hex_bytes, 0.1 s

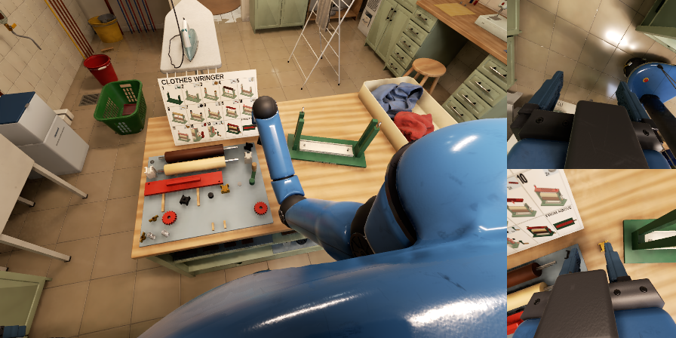R 49 618 624, 7 83 56, 100 -7 -1, 44. L -730 776 -84, 0 100 0, 91 0 42, 94. Base. Head -25 57. Camera 1619, 0 84 55, 100 0 0

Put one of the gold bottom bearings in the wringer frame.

7E98108467967D48CC880800800800800800800000800800800800800
